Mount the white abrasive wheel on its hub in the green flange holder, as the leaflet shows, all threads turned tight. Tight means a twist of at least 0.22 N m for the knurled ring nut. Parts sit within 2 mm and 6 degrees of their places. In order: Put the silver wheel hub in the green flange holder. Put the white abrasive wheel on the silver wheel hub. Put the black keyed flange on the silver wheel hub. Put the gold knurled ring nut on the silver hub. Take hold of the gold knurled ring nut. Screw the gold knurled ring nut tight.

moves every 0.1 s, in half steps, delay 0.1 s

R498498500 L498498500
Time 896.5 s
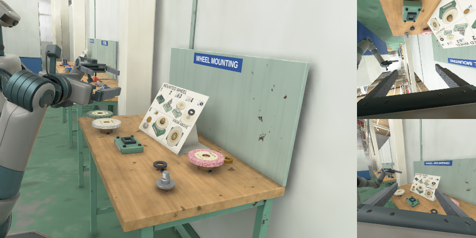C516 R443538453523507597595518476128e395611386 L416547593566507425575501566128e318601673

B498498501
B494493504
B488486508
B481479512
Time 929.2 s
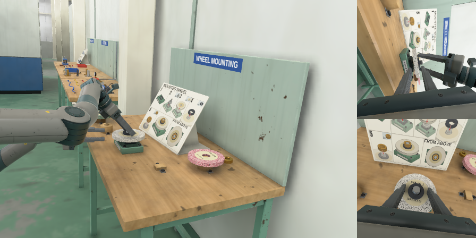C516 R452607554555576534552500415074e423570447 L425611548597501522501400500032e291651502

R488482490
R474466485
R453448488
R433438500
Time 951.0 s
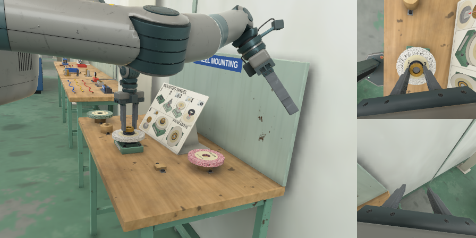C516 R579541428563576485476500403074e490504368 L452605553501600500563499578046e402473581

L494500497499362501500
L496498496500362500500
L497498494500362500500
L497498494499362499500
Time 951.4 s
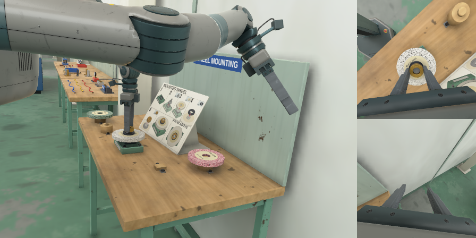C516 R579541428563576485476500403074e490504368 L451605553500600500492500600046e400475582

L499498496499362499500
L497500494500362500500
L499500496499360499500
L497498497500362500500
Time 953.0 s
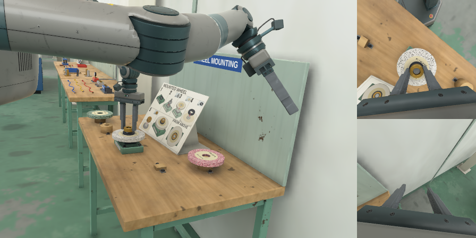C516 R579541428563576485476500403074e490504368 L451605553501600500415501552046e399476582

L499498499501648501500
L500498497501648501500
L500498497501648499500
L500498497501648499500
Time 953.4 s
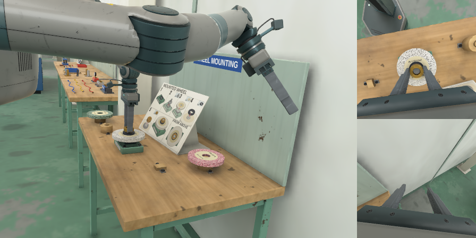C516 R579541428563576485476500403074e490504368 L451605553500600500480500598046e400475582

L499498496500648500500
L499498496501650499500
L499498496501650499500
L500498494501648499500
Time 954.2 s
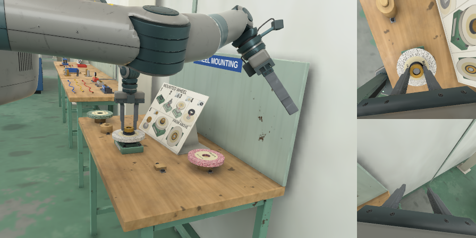C516 R579541428563576485476500403074e490504368 L451605553500600501599500513046e405471580

L497498492500648500500
L496498493500648500500
L496498493500650500500
L496498493500650500500
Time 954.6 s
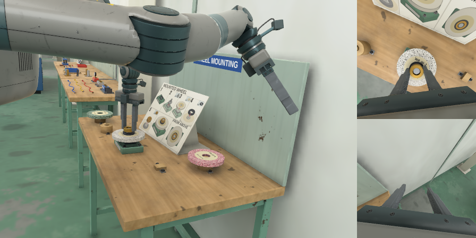C516 R579541428563576485476500403074e490504368 L451605553501600501577500436046e408469579

L496498493501648501500
L496498493500644503500
L494498494499622501500
L494498494499594501500
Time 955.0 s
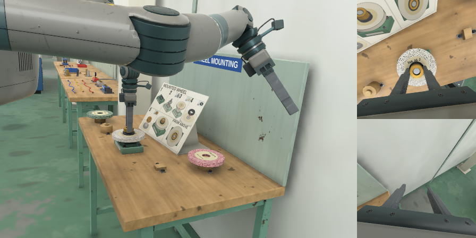C516 R579541428563576485476500403074e490504368 L452605553501600501507501400046e412466578

L494498494499558501500
hold
hold
hold
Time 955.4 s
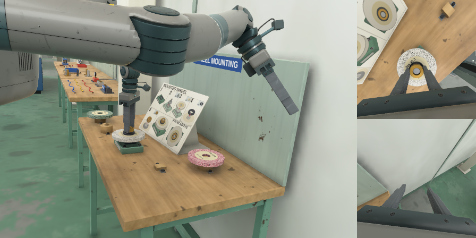C516 R579541428563576485476500403074e490504368 L452605553501600501474501403046e413465577

hold
hold
L493498496500454500510
L493498496499408499500
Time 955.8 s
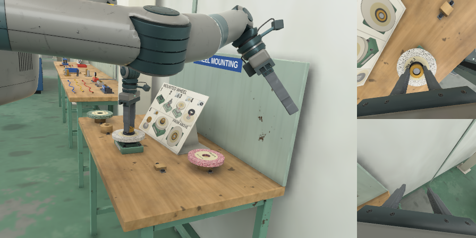C516 R579541428563576485476500403074e490504368 L452605553501600501474501403046e413465577

L494496497499370499500
L496496499497356500500
L499498499497352500500
L499498499499352501500
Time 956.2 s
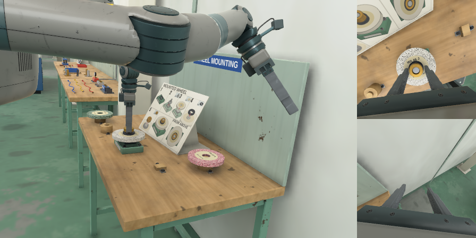C516 R579541428563576485476500403074e490504368 L451605553501600500540500408056e408468579

L499498499500350500500
L497498497500350500500
L497498497500352500500
L496498499500352500500
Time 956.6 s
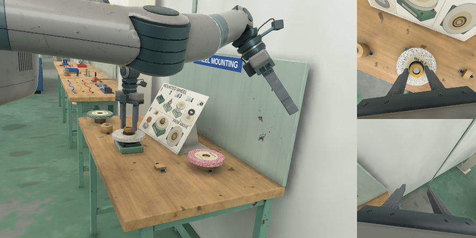C516 R579541428563576485476500403074e490504368 L451605553500600500595500468056e405471580

L497498500499352499500
L496498499499350499500
L499498499499350499500
L497498497500352500500
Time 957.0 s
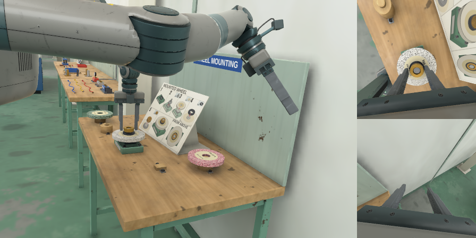C516 R579541428563576485476500403074e490504368 L451605553501600500588500548056e402473581

L497498497500352500500
L497498497500352500500
L499498499500350500500
L499498499500350500500
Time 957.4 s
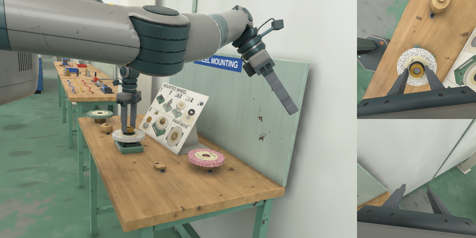C516 R579541428563576485476500403074e490504368 L451605553500600500525500597056e400475582

L499498499500350500500
L497498497500352500500
L497498497500352500500
L497498497500352500500
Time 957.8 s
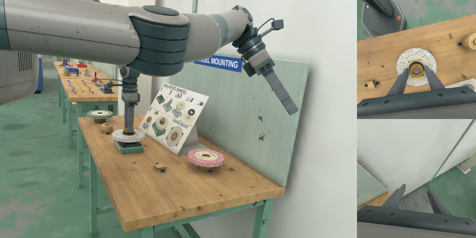C516 R579541428563576485476500403074e490504368 L451605553500600500445500584056e399476582

L497498497500352500500
L499498499500350500500
L499498499500350500500
L499498499500356500500
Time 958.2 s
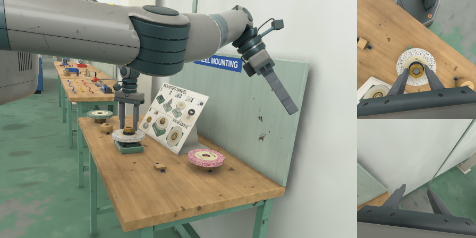C516 R579541428563576485476500403074e490504368 L451605553500600500401500516056e398478582

L497498497501382499500
L497498497500414500481
hold
L499496499500490500500
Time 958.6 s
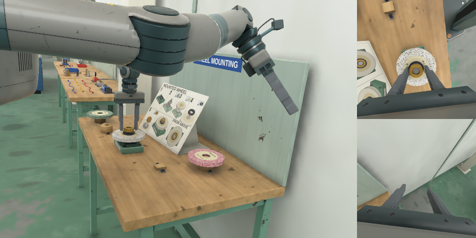C516 R579541428563576485476500403074e490504368 L451605553500600500411500455056e397478582

L499498499501542499500
L499498499501590499500
L497498497501624499500
L496498499500640500500
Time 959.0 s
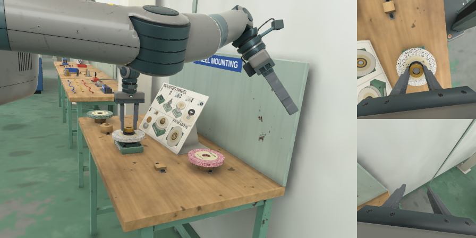C516 R579541428563576485476500403074e490504368 L451605553501600500402501478045e398478582

L496498499500646500500
L496498499500646500500
L497498497501648499500
L497498497501648499500
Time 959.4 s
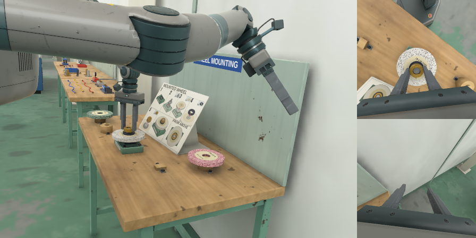C516 R579541428563576485476500403074e490504368 L451605553500600500416500554045e399476582

L497498497501648499500
L497498497500646500500
L497498497500646500500
L497498497501646501500
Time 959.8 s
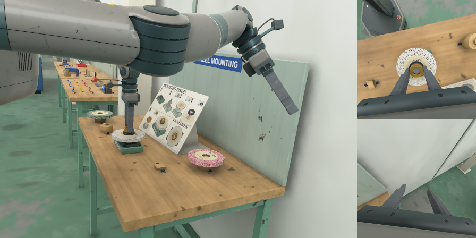C516 R579541428563576485476500403074e490504368 L451605553501600500482500598045e401475582

L497498497501648501500
L497498497501648501500
L497498497500648500500
L497498497501648499500
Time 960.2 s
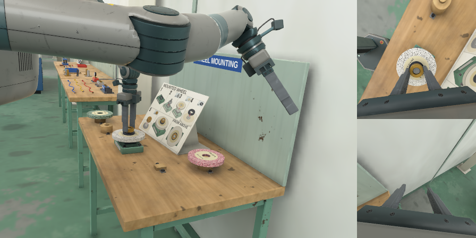C516 R579541428563576485476500403074e490504368 L451605553500600500560500580045e402473581

L496498496501648499500
L496498496501648499500
L497498497501646501500
L497498497501646501500
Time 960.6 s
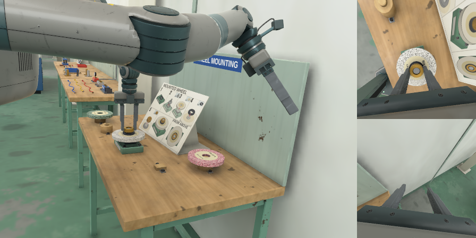C516 R579541428563576485476500403074e490504368 L451605553501600500599499511045e405471580

L497498497501646501500
L496498496500648500500
L496498496500648500500
L496498496500648500500
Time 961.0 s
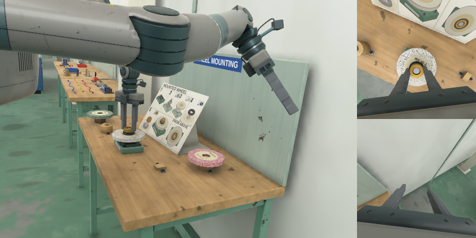C516 R579541428563576485476500403074e490504368 L451605553501600500577500436045e408469579

L496498496500648500500
L496498496500642500500
L496498496500620500500
L497498497500592500500
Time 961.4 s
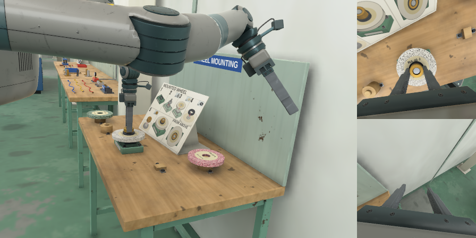C516 R579541428563576485476500403074e490504368 L451605553501600500507500400045e412466578

L497498497500558500500
hold
hold
hold
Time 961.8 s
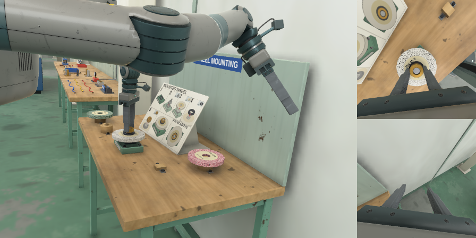C516 R579541428563576485476500403074e490504368 L451605553500600500474500403045e413465577

hold
hold
L494498497500454500510
L494498497500408500500
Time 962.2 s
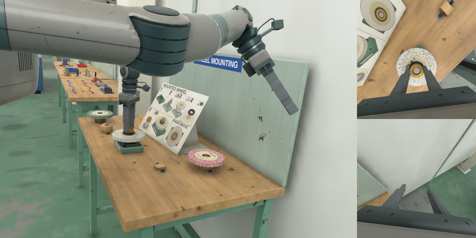C516 R579541428563576485476500403074e490504368 L451605553500600500478500402056e413465577

L497496497500372500500
L499498499500358500500
L499498499500352500500
L499498499500352500500
